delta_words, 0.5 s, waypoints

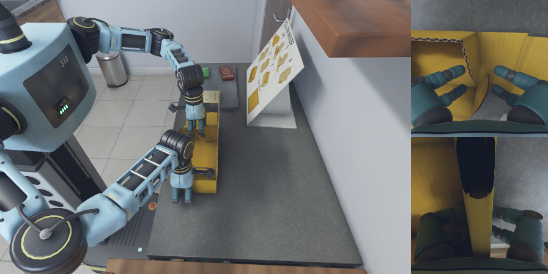R -85 639 375, 0 100 0, -10 0 -99, 4, tips 19 -10 107, 19 11 108, -19 12 108, -19 -9 105. L -45 596 591, 6 99 -15, 6 14 99, 41, tips 19 29 113, 19 -29 113, -19 -29 113, -19 28 113. Base. Camera 1494, -3 72 69, 100 4 0

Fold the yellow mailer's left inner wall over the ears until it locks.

R down 6 away 1 ccw 1 close 4t500503498i500493494m500492494r500503497 L right 25 down 2 near 75 tipnear 2 tipright 5 open 1t500501500i500500500m500500500r500500500 B500500500
